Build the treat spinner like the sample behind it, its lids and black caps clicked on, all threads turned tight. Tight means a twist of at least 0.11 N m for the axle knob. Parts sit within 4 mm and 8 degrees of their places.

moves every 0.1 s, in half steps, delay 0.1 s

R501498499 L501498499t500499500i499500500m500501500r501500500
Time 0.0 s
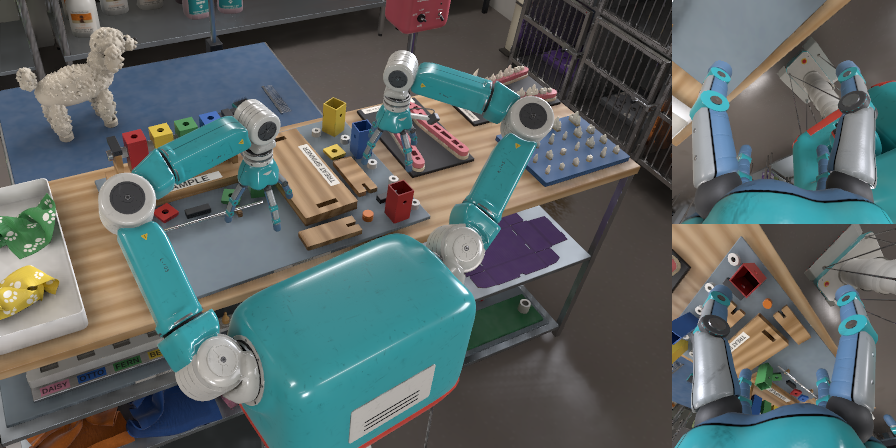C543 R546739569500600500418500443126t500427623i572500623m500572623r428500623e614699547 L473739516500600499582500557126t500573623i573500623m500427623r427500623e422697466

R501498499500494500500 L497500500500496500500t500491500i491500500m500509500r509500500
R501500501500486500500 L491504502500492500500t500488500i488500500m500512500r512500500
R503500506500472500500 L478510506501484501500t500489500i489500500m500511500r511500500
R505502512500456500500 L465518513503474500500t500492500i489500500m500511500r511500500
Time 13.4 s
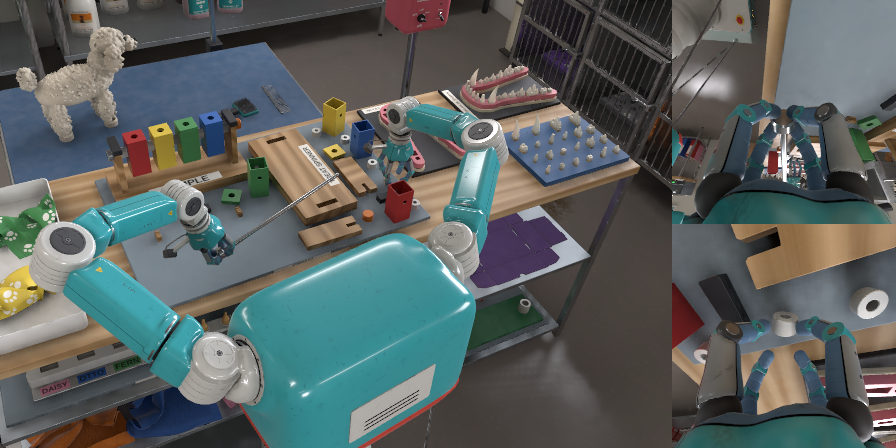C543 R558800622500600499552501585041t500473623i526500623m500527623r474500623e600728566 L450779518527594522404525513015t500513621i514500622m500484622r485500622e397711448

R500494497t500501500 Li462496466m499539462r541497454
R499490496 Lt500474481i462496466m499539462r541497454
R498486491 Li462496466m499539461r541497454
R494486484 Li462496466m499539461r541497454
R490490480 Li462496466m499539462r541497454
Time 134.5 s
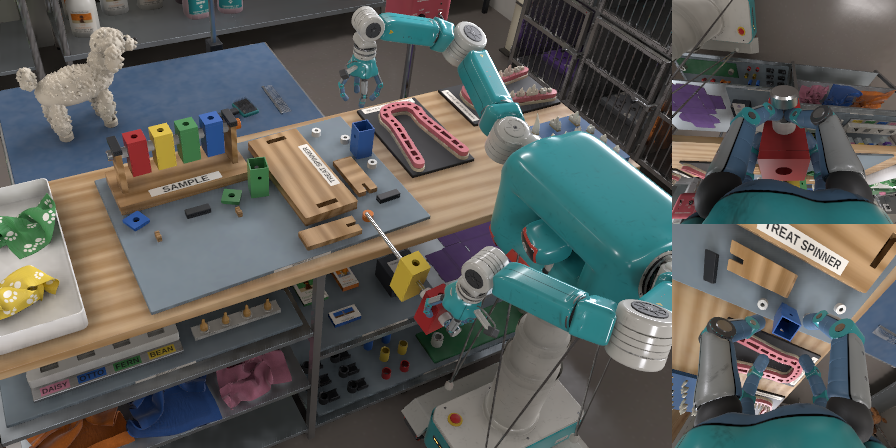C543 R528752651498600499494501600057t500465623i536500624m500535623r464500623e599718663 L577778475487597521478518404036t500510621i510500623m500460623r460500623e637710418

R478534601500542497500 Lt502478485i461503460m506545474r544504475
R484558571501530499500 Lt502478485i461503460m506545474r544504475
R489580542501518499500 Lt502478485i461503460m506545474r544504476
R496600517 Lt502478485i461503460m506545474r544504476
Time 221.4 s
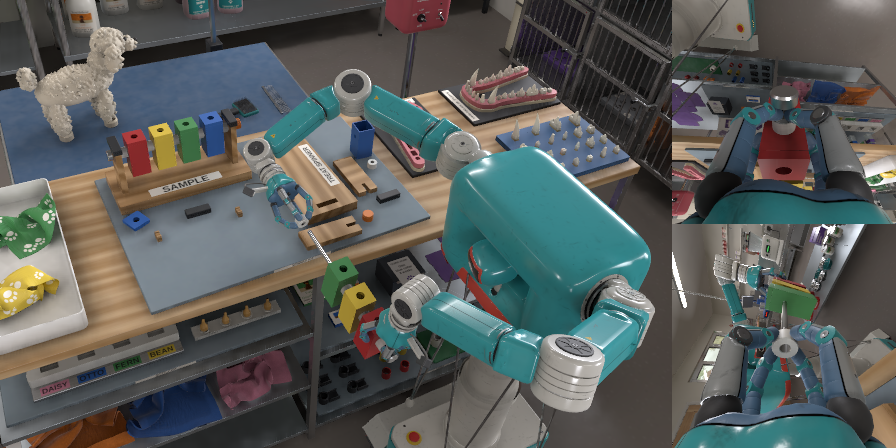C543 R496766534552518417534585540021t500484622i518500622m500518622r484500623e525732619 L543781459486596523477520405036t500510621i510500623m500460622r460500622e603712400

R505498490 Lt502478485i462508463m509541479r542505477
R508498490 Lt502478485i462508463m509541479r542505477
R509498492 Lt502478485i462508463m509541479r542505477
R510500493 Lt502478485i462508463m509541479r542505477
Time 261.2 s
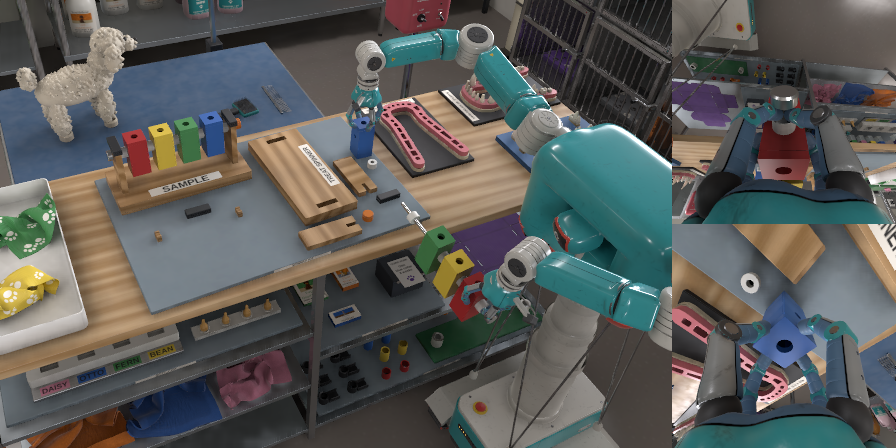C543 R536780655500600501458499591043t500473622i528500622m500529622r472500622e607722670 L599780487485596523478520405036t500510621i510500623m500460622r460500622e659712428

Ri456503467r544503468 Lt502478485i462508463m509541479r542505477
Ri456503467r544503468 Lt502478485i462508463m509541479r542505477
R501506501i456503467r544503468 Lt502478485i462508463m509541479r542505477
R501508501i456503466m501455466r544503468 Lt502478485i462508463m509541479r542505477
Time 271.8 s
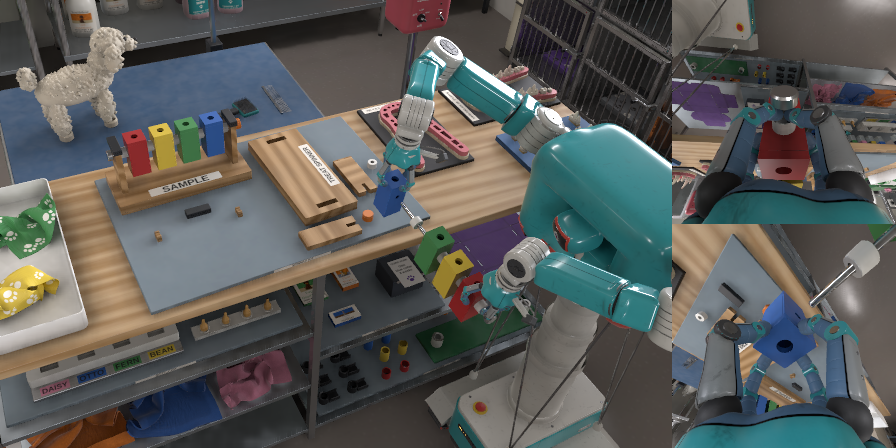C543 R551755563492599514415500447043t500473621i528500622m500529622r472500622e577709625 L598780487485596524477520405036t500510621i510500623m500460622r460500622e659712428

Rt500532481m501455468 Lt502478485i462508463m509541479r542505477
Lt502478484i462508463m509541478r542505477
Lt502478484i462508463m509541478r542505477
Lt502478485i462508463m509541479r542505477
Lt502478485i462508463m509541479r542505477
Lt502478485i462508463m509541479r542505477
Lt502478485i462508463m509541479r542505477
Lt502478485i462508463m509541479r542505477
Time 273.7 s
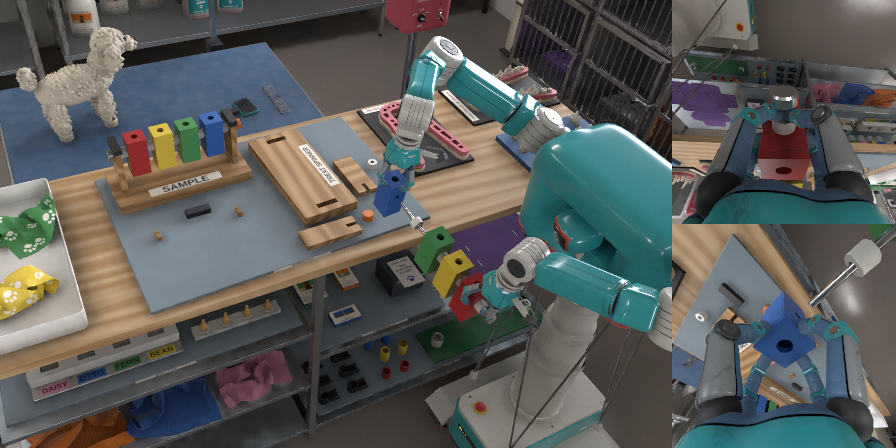C543 R551755563492599514415500447043t500473622i528500622m500529622r472500622e577709625 L598780487485596524477520405036t500510621i510500623m500460622r460500622e659712428

Lt502478485i462508463m509541479r542505477
Lt502478485i462508463m509541479r542505477
Lt502478484i462508463m509541478r542505477
Lt502478484i462508463m509541478r542505477
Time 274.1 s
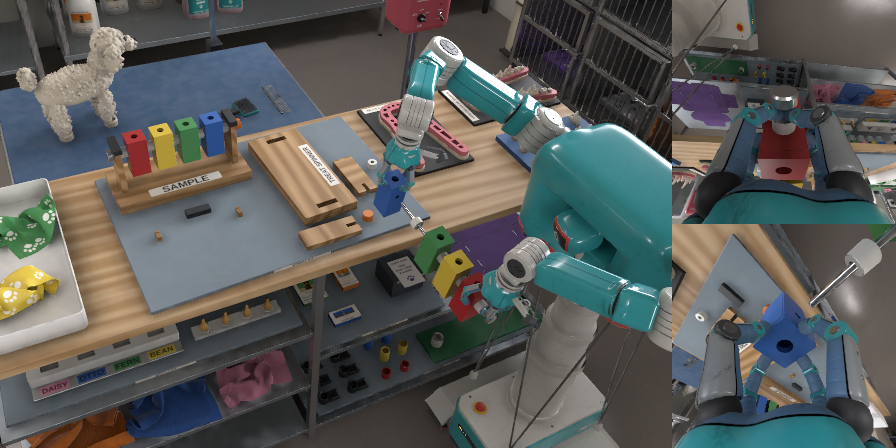C543 R551755563492599514415500447043t500473622i528500622m500529622r472500622e577709625 L598780487485596524477520405036t500510621i510500623m500460622r460500622e659712428

Lt502478485i462508463m509541479r542505477
Lt502478485i462508463m509541479r542505477
Lt502478485i462508463m509541479r542505477
Lt502478485i462508463m509541479r542505477
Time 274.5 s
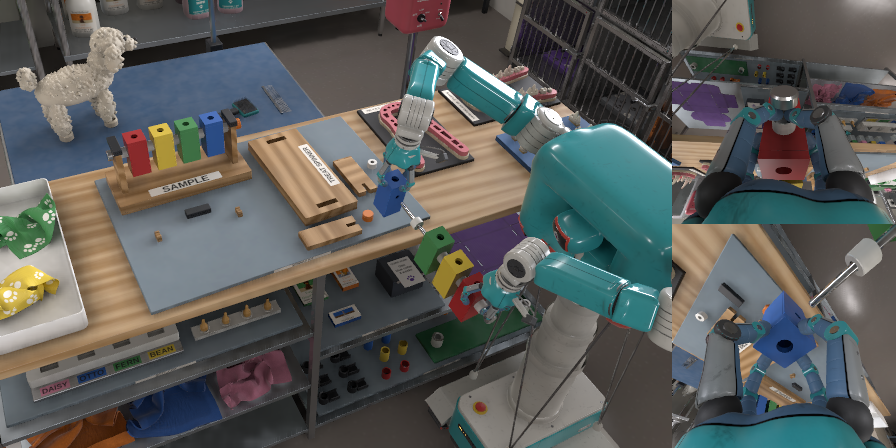C543 R551755563492599514415500447043t500473622i528500622m500529622r472500622e577709625 L598780487485596524477520405036t500510621i510500623m500460622r460500622e659712428

R503498500 Lt502478484i462508463m509541478r542505477
R503500497 Lt502478484i462508463m509541478r542505477
R505500493501498501500 Lt502478485i462508463m509541479r542505477
R506500492 Lt502478485i462508463m509541479r542505477
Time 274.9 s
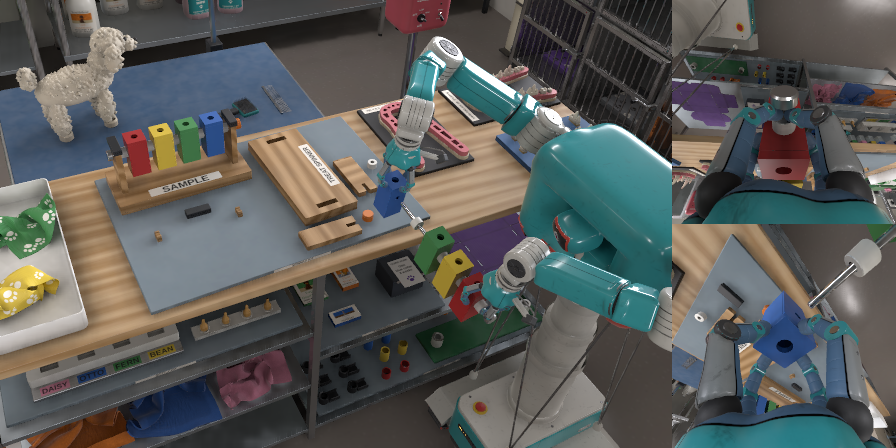C543 R551756562491599514416500446043t500473622i528500622m500529622r472500622e576709624 L598780487485596524477520405036t500510621i510500623m500460622r460500622e659712428

R508500490 Lt502478485i462508463m509541479r542505477
R509500492499500501500 Lt502478485i462508463m509541479r542505477
R509498492 Lt502478484i462508463m509541478r542505477
R509498492 Lt502478484i462508463m509541478r542505477
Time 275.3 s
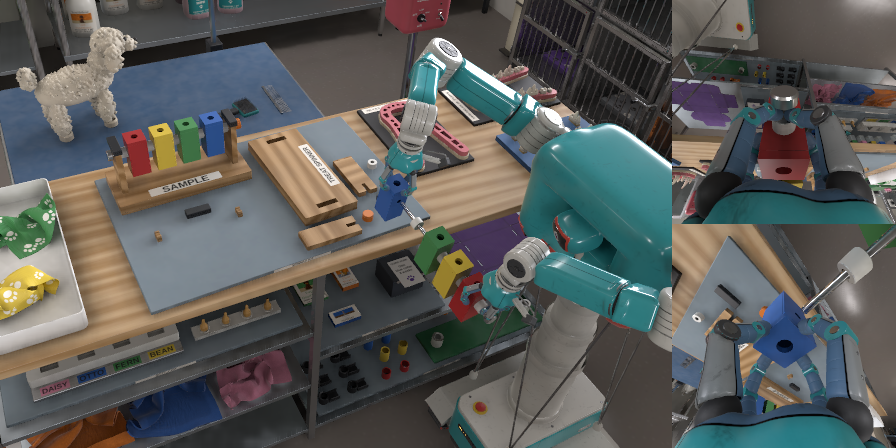C543 R553757560491599514416499446043t500473622i528500622m500529622r472500622e576709623 L598780487485596524477520405036t500510621i510500623m500460622r460500622e659712428

R508498490 Lt502478485i462508463m509541479r542505477
R508498490 Lt502478485i462508463m509541479r542505477
R509498492 Lt502478485i462508463m509541479r542505477
R509498492 Lt502478485i462508463m509541479r542505477
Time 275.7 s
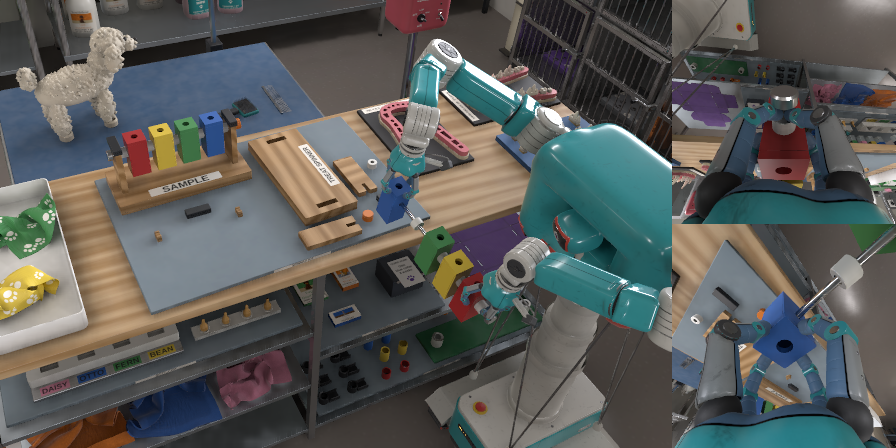C543 R554757558490599514416500446043t500473622i528500622m500529622r472500621e576709621 L599781486485596523478520405036t500510621i510500623m500460622r460500622e659712428

R501496501 L501496501500500500500t502478484i462508463m509541478r542505477
Lt502478484i462508463m509541478r542505477
Lt502478485i462508463m509541479r542505477
Lt502478485i462508463m509541479r542505477
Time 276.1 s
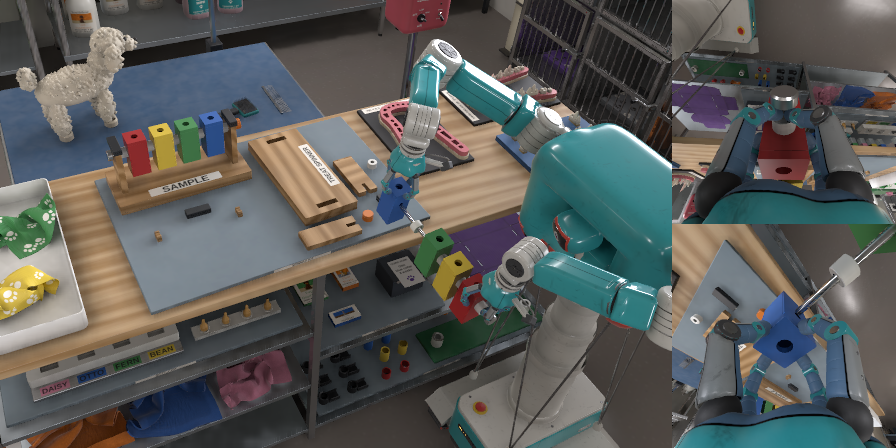C543 R554757558490599514416499446043t500473622i528500622m500529622r472500622e576709622 L598781486487597522478519404036t500510621i510500623m500460622r460500622e659712428

Lt502478485i462508463m509541479r542505477
Lt502478485i462508463m509541479r542505477
Lt502478485i462508463m509541479r542505477
Lt502478485i462508463m509541479r542505477
Lt502478485i462508463m509541479r542505477
Lt502478485i462508463m509541479r542505477
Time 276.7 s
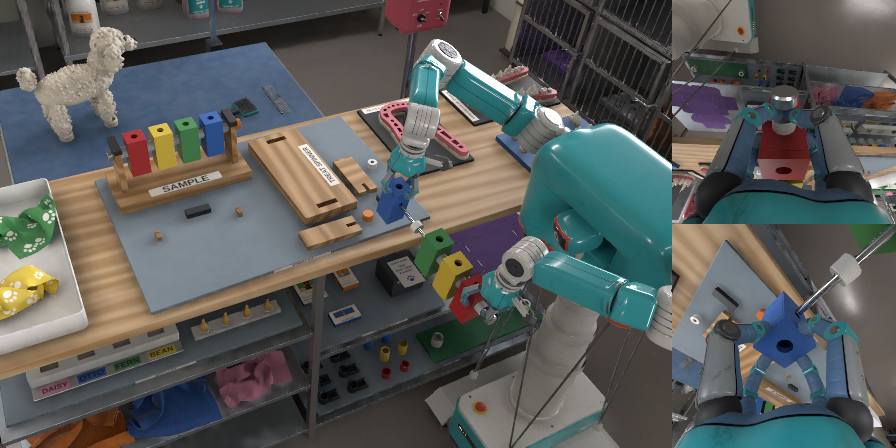C543 R554757558491599514416499446043t500473622i528500622m500529622r472500622e576710622 L599781486486597522478518404036t500510621i510500623m500460622r460500622e659712428

R503496503 Lt502478485i462508463m509541479r542505477
R501494507 L504492502506500503500t502478485i462508463m509541479r542505477
R497490511 L504490502507500505500t502478484i462508463m509541478r542505477
R494488517 Lt502478484i462508463m509541478r542505477
R492488521 Lt502478485i462508463m509541479r542505477
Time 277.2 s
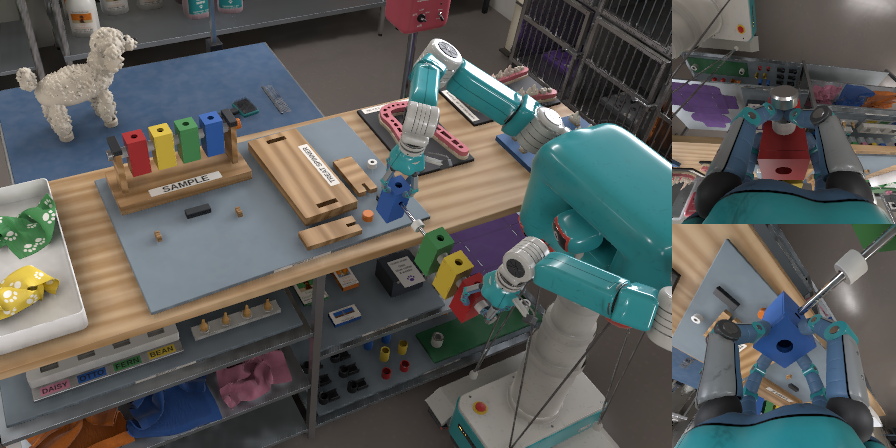C543 R553756560491599514416499446043t500473622i528500622m500529622r472500622e576709623 L599780487485596523478520405036t500510621i510500623m500460622r460500622e659712428

R494490517 Lt502478485i462508463m509541479r542505477
R497492511 Lt502478485i462508463m509541479r542505477
R500494506 Lt502478485i462508463m509541479r542505477
Lt502478485i462508463m509541479r542505477
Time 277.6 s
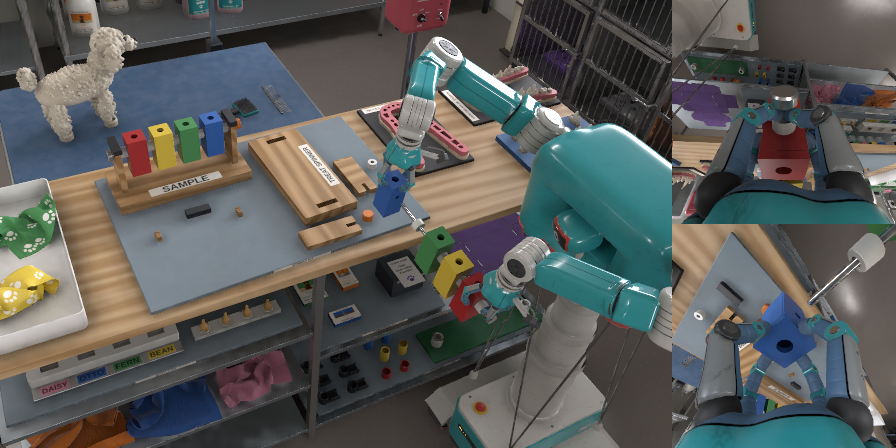C543 R551755562491599514416499446043t500473622i528500622m500529622r472500622e577710625 L599780487486596523478520405036t500510621i510500623m500460622r460500622e659712428

Lt502478485i462508463m509541479r542505477
Lt502478484i462508463m509541478r542505477
Lt502478484i462508463m509541478r542505477
Lt502478485i462508463m509541479r542505477
Lt502478485i462508463m509541479r542505477
Rm501455468 Lt502478485i462508463m509541479r542505477
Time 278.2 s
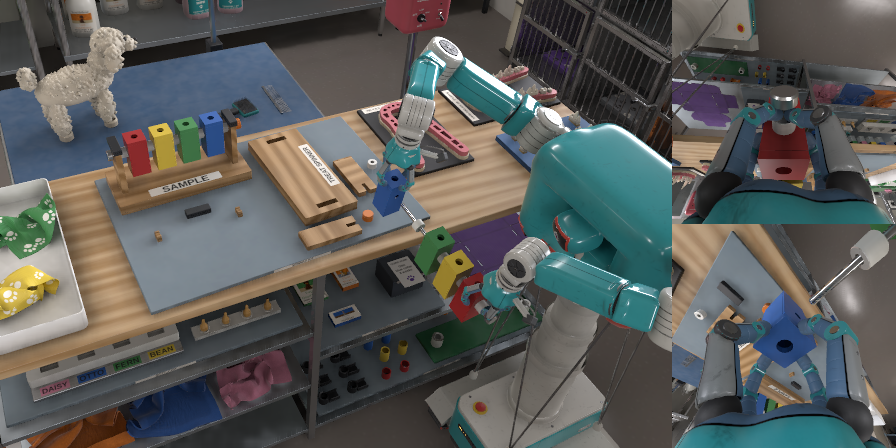C543 R551755563491599514416499446043t500473622i528500622m500529622r472500622e577710625 L599780486486596523478520405036t500510621i510500623m500460622r460500622e659712428

Rm501455468 Lt502478485i462508463m509541479r542505477
Rm501455468 Lt502478485i462508463m509541479r542505477
Rm501455468 Lt502478484i462508463m509541478r542505477
Rm501455468 Lt502478484i462508463m509541478r542505477
Rm501455468 Lt502478485i462508463m509541479r542505477
Rm501455468 Lt502478485i462508463m509541479r542505477
Rm501455468 Lt502478485i462508463m509541479r542505477
Rm501455468 Lt502478485i462508463m509541479r542505477
Rm501455468 Lt502478485i462508463m509541479r542505477
Rm501455468 Lt502478484i462508463m509541478r542505477
Rm501455468 Lt502478484i462508463m509541478r542505477
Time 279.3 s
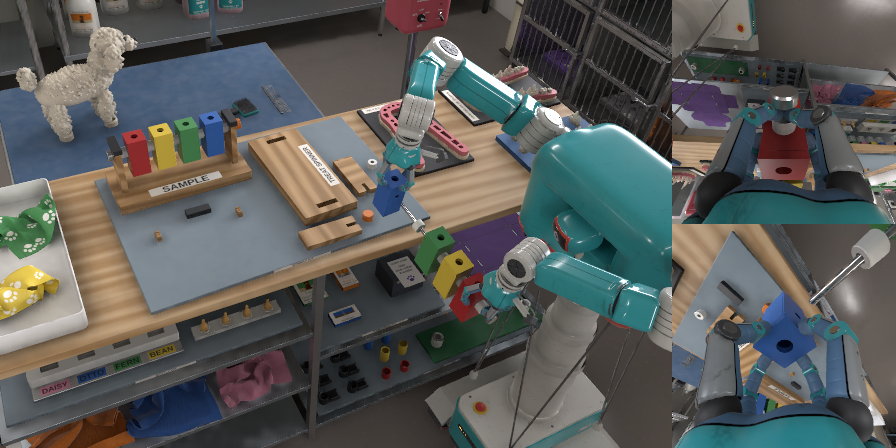C543 R551755563491599514416499446043t500473622i528500622m500529622r472500622e577710625 L599780486486596523478520405036t500510621i510500623m500460622r460500622e659712428

Rm501455468 Lt502478485i462508463m509541479r542505477
Rm501455468 Lt502478485i462508463m509541479r542505477
Rm501455468 Lt502478485i462508463m509541479r542505477
Rm501455468 Lt502478485i462508463m509541479r542505477
Rm501455468 Lt502478485i462508463m509541479r542505477
Rm501455468 Lt502478484i462508463m509541478r542505477
Rm501455468r544500468 Lt502478484i462508463m509541478r542505477
Rm501455468 Lt502478485i462508463m509541479r542505477
Rm501455468 Lt502478485i462508463m509541479r542505477
Rm501455468 Lt502478485i462508463m509541479r542505477
Rm501455468 Lt502478485i462508463m509541479r542505477
Rm501455468 Lt502478485i462508463m509541479r542505477
Rm501455468 Lt502478484i462508463m509541478r542505477
Rm501455468 Lt502478484i462508463m509541478r542505477
Rm502455468 Lt502478485i462508463m509541479r542505477
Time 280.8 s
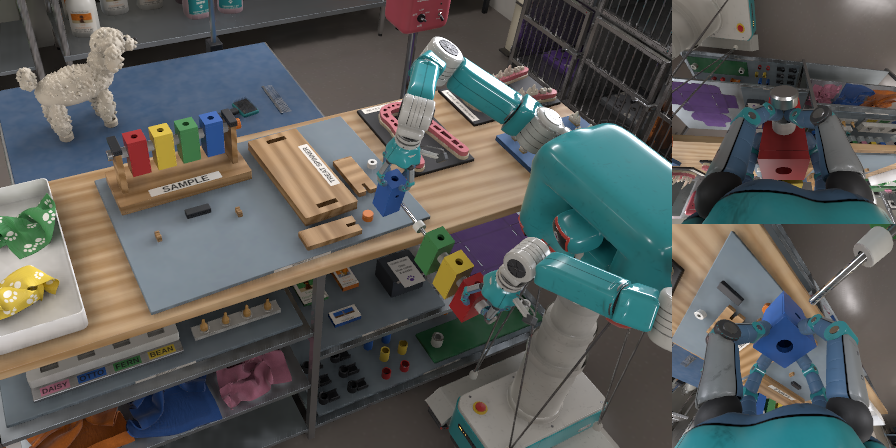C543 R551755563491599514416499446043t500473622i528500622m500529622r472500622e577710625 L599780486486596523478520405036t500510621i510500623m500460622r460500622e659712428

Rm502455468 Lt502478485i462508463m509541479r542505477
Rm502455468 Lt502478485i462508463m509541479r542505477
Rm502455468 Lt502478485i462508463m509541479r542505477
Rm502455468 Lt502478484i462508463m509541478r542505477
Rm502455468 Lt502478484i462508463m509541478r542505477
Rm502455468 Lt502478485i462508463m509541479r542505477
Rm502455468 Lt502478485i462508463m509541479r542505477
Rm502455468 Lt502478485i462508463m509541479r542505477
Rm502455468 Lt502478485i462508463m509541479r542505477
Rm502455468 Lt502478484i462508463m509541478r542505477
Rm502455468 Lt502478484i462508463m509541478r542505477
Rm502455468 Lt502478485i462508463m509541479r542505477
Rm502455468 Lt502478485i462508463m509541479r542505477
Rm502455468 Lt502478485i462508463m509541479r542505477
Rm502455468 Lt502478485i462508463m509541479r542505477
Rm502455468 Lt502478484i462508463m509541478r542505477
Rm502455468 Lt502478484i462508463m509541478r542505477
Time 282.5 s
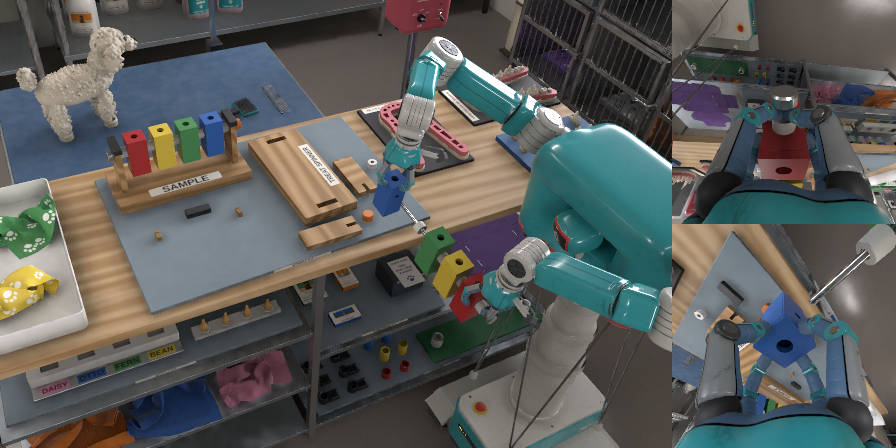C543 R551755563491599514416499446043t500473622i528500622m500529622r472500622e577710625 L599780486486596523478520405036t500510621i510500623m500460622r460500622e659712428

Rm502455468 Lt502478485i462508463m509541479r542505477
Rm502455468 Lt502478485i462508463m509541479r542505477
Rm502455468 Lt502478485i462508463m509541479r542505477
Rm502455468 Lt502478485i462508463m509541479r542505477
Rm502455468 Lt502478484i462508463m509541478r542505477
Rm502455468 Lt502478484i462508463m509541478r542505477
Rm502455468 Lt502478485i462508463m509541479r542505477
Rm502455468 Lt502478485i462508463m509541479r542505477
Rm502455468 Lt502478485i462508463m509541479r542505477
Rm502455468 Lt502478485i462508463m509541479r542505477
Rm502455468 Lt502478484i462508463m509541478r542505477
Rm502455468 Lt502478484i462508463m509541478r542505477
Rm502455468 Lt502478485i462508463m509541479r542505477
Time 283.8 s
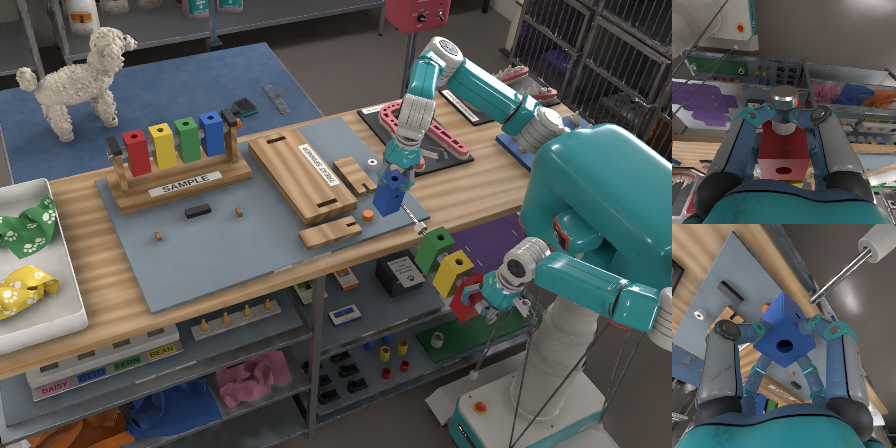C543 R551755563491599514416499446043t500473622i528500622m500529622r472500622e577710625 L599780486486596523478520405036t500510621i510500623m500460622r460500622e659712428

Rm502455468 Lt502478485i462508463m509541479r542505477
Rm502455468 Lt502478485i462508463m509541479r542505477
Rm502455468 Lt502478485i462508463m509541479r542505477
Rm502455468 Lt502478484i462508463m509541478r542505477
Rm502455468 Lt502478484i462508463m509541478r542505477
Rm502455468 Lt502478485i462508463m509541479r542505477
Rm502455468 Lt502478485i462508463m509541479r542505477
Rm502455468 Lt502478485i462508463m509541479r542505477
Rm502455468 Lt502478485i462508463m509541479r542505477
Rm502455468 Lt502478484i462508463m509541478r542505477
Rm502455468 Lt502478484i462508463m509541478r542505477
Rm502455468 Lt502478485i462508463m509541479r542505477
R503498500m502455468 Lt502478485i462508463m509541479r542505477
R504500499m502455468 Lt502478485i462508463m509541479r542505477
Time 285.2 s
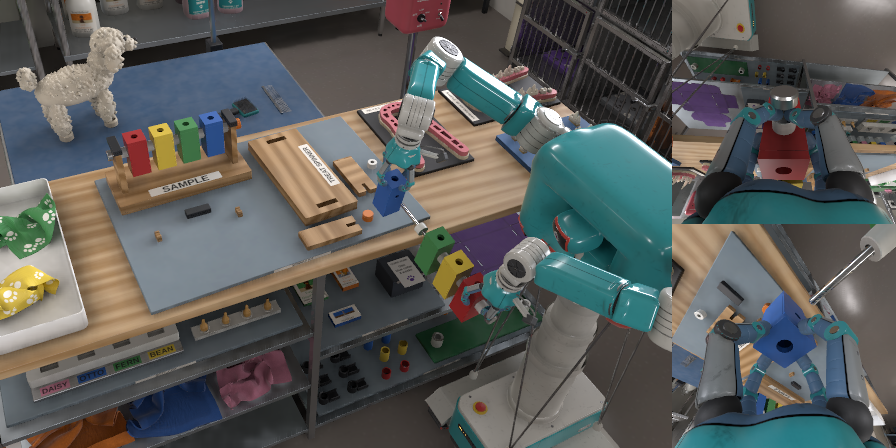C543 R551755563491599514416499446043t500473622i528500622m500529622r472500622e577710625 L599780486486596523478520405036t500510621i510500623m500460622r460500622e659712428

R506502497m502455468 Lt502478485i462508463m509541479r542505477
R506504495500502500500m502455468 Lt502478484i462508463m509541478r542505477
R507504493m502455468 Lt502478484i462508463m509541478r542505477
R507502493m502455468 Lt502478485i462508463m509541479r542505477
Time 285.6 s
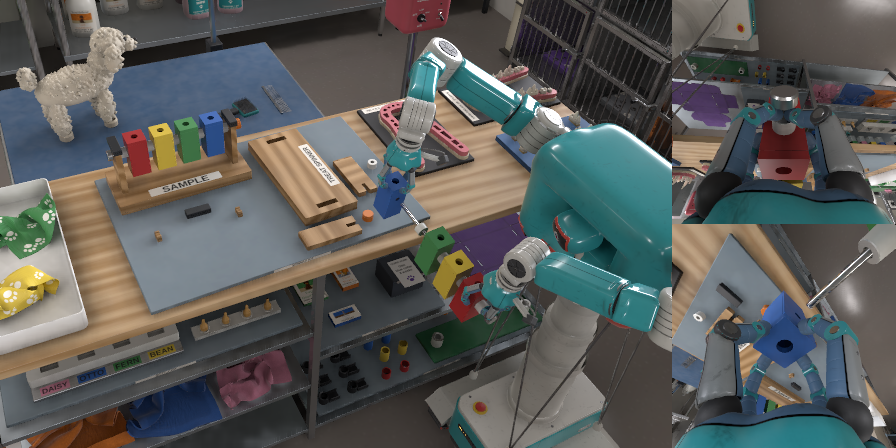C543 R552756561491599514415500447043t500473622i528500622m500529622r472500622e576710625 L599780486486596523478520405036t500510621i510500623m500460622r460500622e659712428

R507500493m502455468 Lt502478485i462508463m509541479r542505477
R508498490m502455468 Lt502478485i462508463m509541479r542505477
R508498490m502455468 Lt502478484i462508463m509541478r542505477
R509498492m502455468 Lt502478484i462508463m509541478r542505477
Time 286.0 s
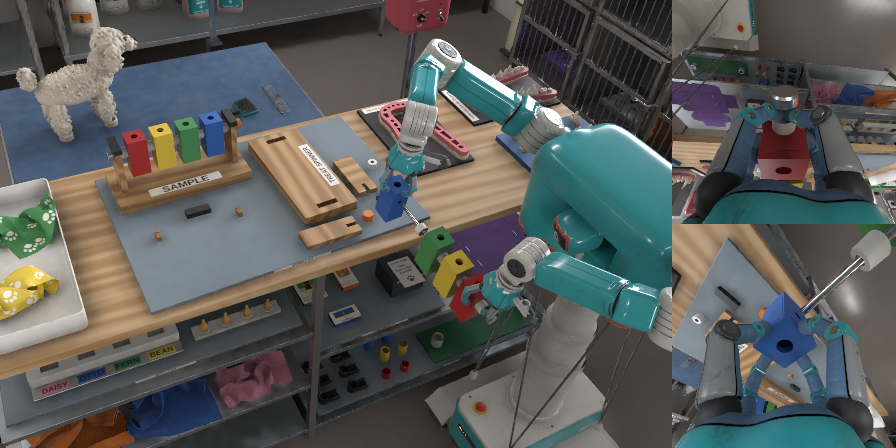C543 R553757559491599514415500447043t500473622i528500622m500529622r472500622e576710623 L599780486486596523478520405036t500510621i510500623m500460622r460500622e659712428

R509498492m502455468 Lt502478485i462508463m509541479r542505477
R509498492m502455468 Lt502478485i462508463m509541479r542505477
R508498490m502455468 Lt502478485i462508463m509541479r542505477
R509498489m502455468 Lt502478484i462508463m509541478r542505477
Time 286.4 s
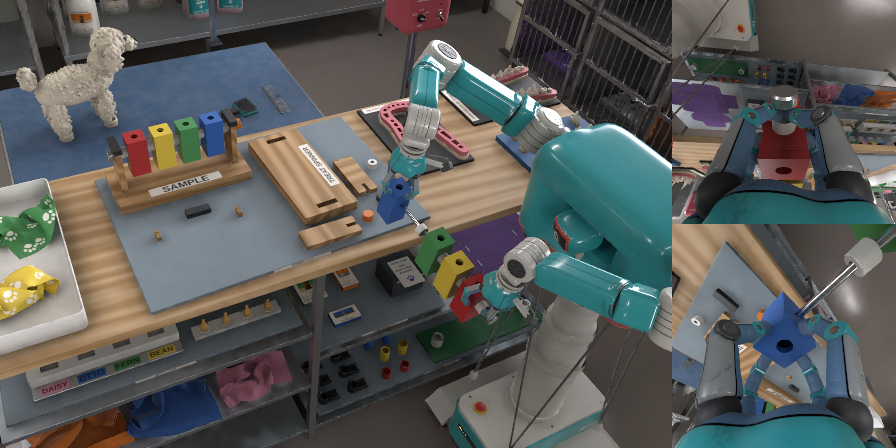C543 R554758558491599514415500447043t500473622i528500622m500529622r472500621e575710621 L599781486486596523478520404036t500510621i510500623m500460622r460500622e659712427

R501496504m502455468 L501496501500500500500t502478484i462508463m509541478r542505477
Rm502455468 Lt502478485i462508463m509541479r542505477
R501496504m502455468 Lt502478485i462508463m509541479r542505477
Rm502455468 Lt502478485i462508463m509541478r542505477
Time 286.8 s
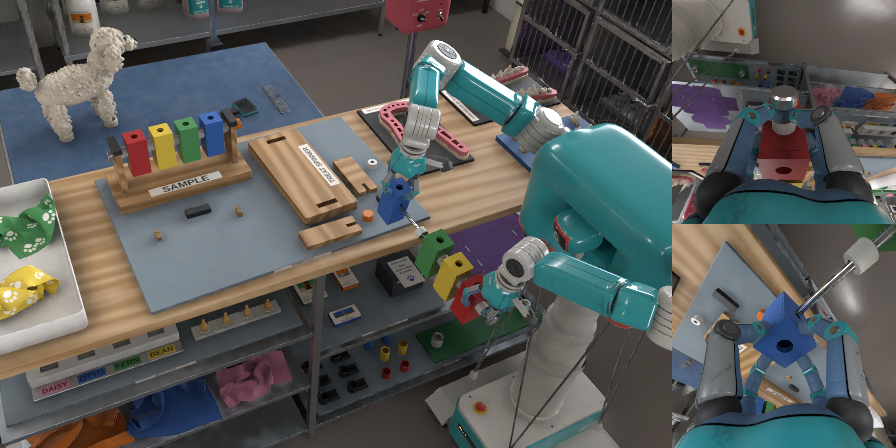C543 R554758558491599514416500446043t500473622i528500622m500529622r472500622e575710622 L599781486487597522478518404036t500510621i510500623m500460622r460500622e659712428

Rm502455468 L503494500t502478485i462508463m509541479r542505477
Rm502455468 Lt502478485i462508463m509541479r542505477
Rm502455468 Lt502478485i462508463m509541479r542505477
Rm502455468 Lt502478485i462508463m509541479r542505477
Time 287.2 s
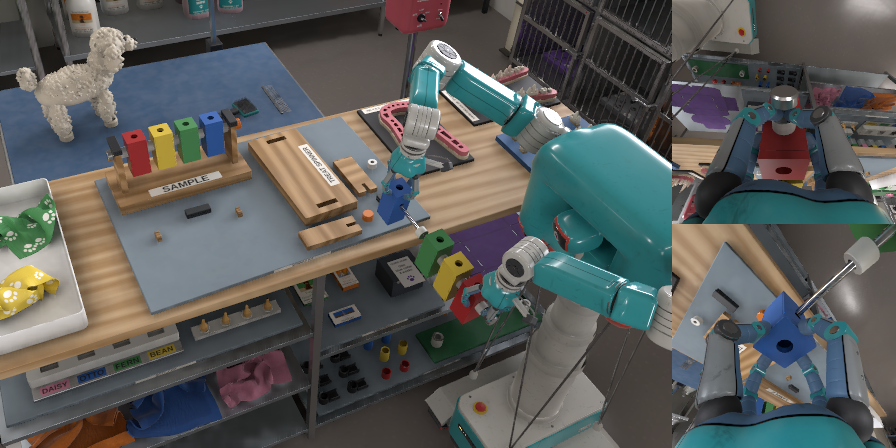C543 R554758558491599514415500447043t500473622i528500622m500529622r472500622e575710622 L599781486487597522478518404036t500510621i510500623m500460622r460500622e659712428

Rm502455468 Lt502478485i462508463m509541479r542505477
Rm502455468 Lt502478485i462508463m509541479r542505477
R500494506m502455468 L501492501504500504500t502478485i462508463m509541479r542505477
R497492511m502455468 L501490501507500505500t502478485i462508463m509541479r542505477
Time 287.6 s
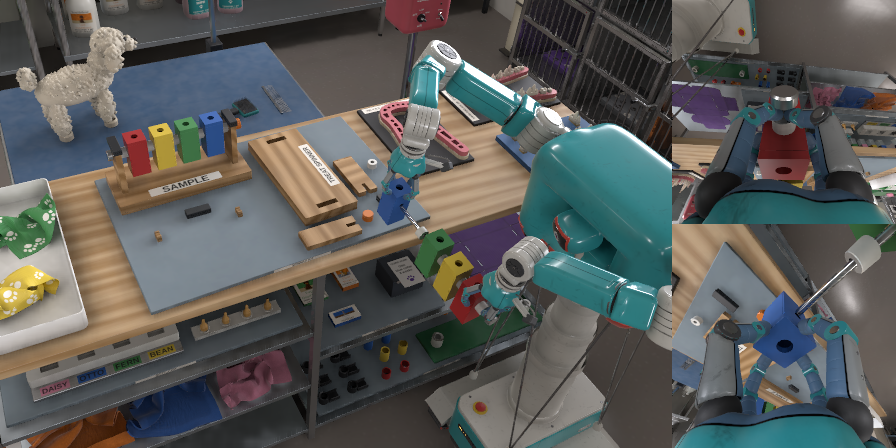C543 R554757558491599514415500447043t500473622i528500622m500529622r472500622e575710622 L599781486486597522478518404036t500510621i510500623m500460622r460500622e659712428

R492492518m502455468 L501490501507500505500t502478485i462508463m509541479r542505477
R489492521499498501500m502455468 Lt502478485i462508463m509541479r542505477
R491492517m502455468 Lt502478485i462508463m509541479r542505477
R495494513m502455468 Lt502478485i462508463m509541479r542505477
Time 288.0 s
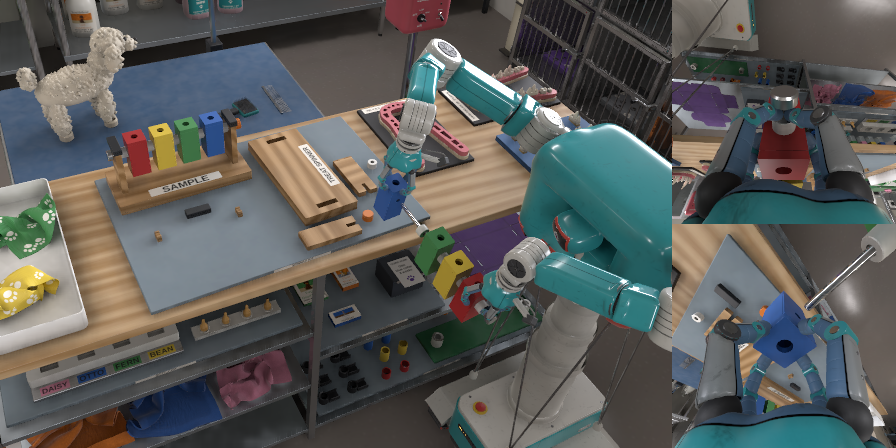C543 R551757562490599513416499446043t500473622i528500622m500529622r472500622e576711625 L599780486485596523478520405036t500510621i510500623m500460622r460500622e659712428

Rm502455468 Lt502478485i462508463m509541479r542505477
Rm502455468 Lt502478485i462508463m509541479r542505477
R501496501m502455468 Lt502478485i462508463m509541479r542505477
Rm502455468 Lt502478485i462508463m509541479r542505477
Rm502455468 Lt502478485i462508463m509541479r542505477
Rm502455468 Lt502478484i462508463m509541478r542505477
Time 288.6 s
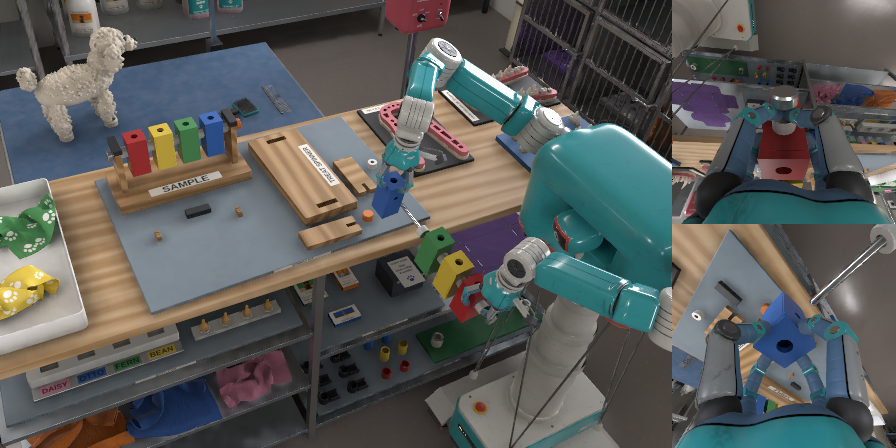C543 R551756563490599513416499446043t500473622i528500622m500529622r472500622e576711626 L599780486486596523478520405036t500510621i510500623m500460622r460500622e659712428

Rm502455468 Lt502478484i462508463m509541478r542505477
Rm502455468 Lt502478485i462508463m509541479r542505477
Rm502455468 Lt502478485i462508463m509541479r542505477
Rm502455468 Lt502478485i462508463m509541479r542505477
Rm502455468 Lt502478485i462508463m509541479r542505477
Rm502455468 Lt502478485i462508463m509541479r542505477
Rm502455468 Lt502478485i462508463m509541479r542505477
Rm502455468 Lt502478484i462508463m509541478r542505477
Rm502455468 Lt502478484i462508463m509541478r542505477
Rm502455468 Lt502478485i462508463m509541479r542505477
Rm502455468 Lt502478485i462508463m509541479r542505477
Ri456499468m502455468 Lt502478485i462508463m509541479r542505477
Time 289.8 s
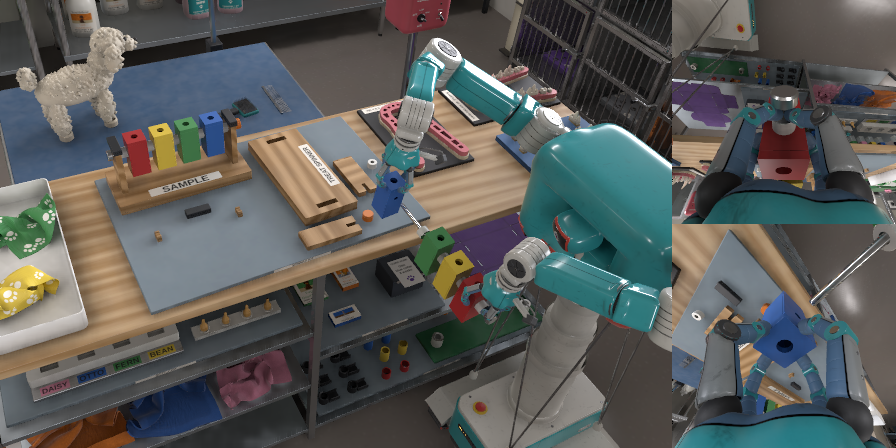C543 R551756563490599513416499446043t500473622i528500622m500529622r472500622e576711626 L599780486486596523478520405036t500510621i510500623m500460622r460500622e659712428

Ri456499468m502455468 Lt502478485i462508463m509541479r542505477
Ri456499468m502455468 Lt502478485i462508463m509541479r542505477
Ri456499468m502455468 Lt502478485i462508463m509541479r542505477
Ri456499468m502455468 Lt502478484i462508463m509541478r542505477
Ri456499468m502455468 Lt502478484i462508463m509541478r542505477
Ri456499468m502455468 Lt502478485i462508463m509541479r542505477
Ri456499468m502455468 Lt502478485i462508463m509541479r542505477
Ri456499468m502455468 Lt502478485i462508463m509541479r542505477
Ri456499468m502455468 Lt502478485i462508463m509541479r542505477
Ri456499468m502455468 Lt502478485i462508463m509541479r542505477
Ri456499468m502455469 Lt502478485i462508463m509541479r542505477
Ri456499468m502456469 Lt502478484i462508463m509541478r542505477
Ri456499468m502455468 Lt502478484i462508463m509541478r542505477
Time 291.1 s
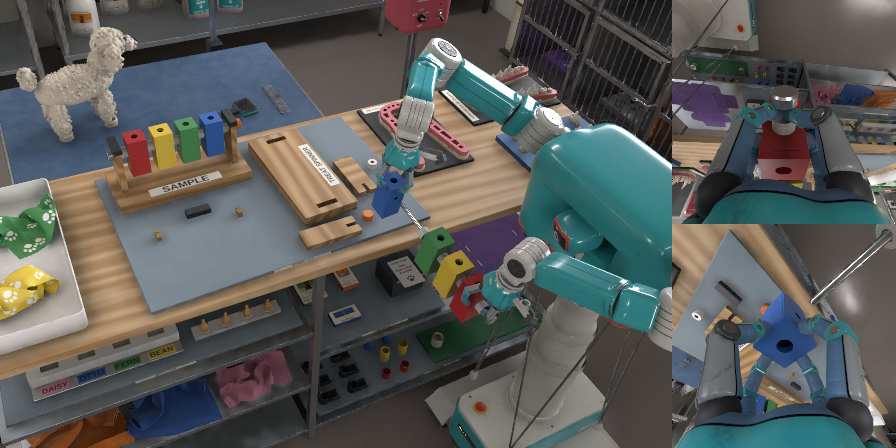C543 R551756563490599513416499446043t500473622i528500622m500529622r472500622e576711626 L599780486486596523478520405036t500510621i510500623m500460622r460500622e659712428

Ri456499468m502455468 Lt502478485i462508463m509541479r542505477
Ri456499468m502455468 Lt502478485i462508463m509541479r542505477
Ri456499468m502455468 Lt502478485i462508463m509541479r542505477
Ri456499468m503455468 Lt502478485i462508463m509541479r542505477
Ri456499468m503455468 Lt502478485i462508463m509541479r542505477
Ri456499468m503455468 Lt502478485i462508463m509541479r542505477
Ri456499468m503455469 Lt502478484i462508463m509541478r542505477
Ri456499468m503455469 Lt502478484i462508463m509541478r542505477
Ri456499468m503455469 Lt502478485i462508463m509541479r542505477
Ri456499468m503455468 Lt502478485i462508463m509541479r542505477
Ri456499468m503455468 Lt502478485i462508463m509541479r542505477
Ri456499468m503455468 Lt502478485i462508463m509541479r542505477
Ri456499468m503455468 Lt502478485i462508463m509541479r542505477
